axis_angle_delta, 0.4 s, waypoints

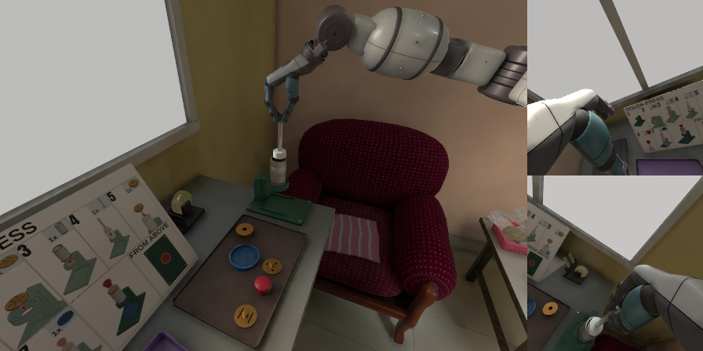R 523 -708 345, 0 0 -100, 95 -31 0, 1, tips 22 47 153, 33 68 154, 8 70 154. L 761 -54 503, 0 0 -100, -100 0 0, 119, tips 22 14 152, 30 -130 154, 6 -130 154. Camera 473 1 584, 12 -84 -53, -99 -14 -1

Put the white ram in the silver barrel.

right position: 0.1 0.1 -0.6; rotation: -0.17 -0.85 0.49 0.4; gripper: 0.0; thumb: 0.0 0.9 -0.3; index: -0.1 -0.3 -0.1; middle: 0.0 -0.5 -0.2
left position: 0.0 0.0 0.0
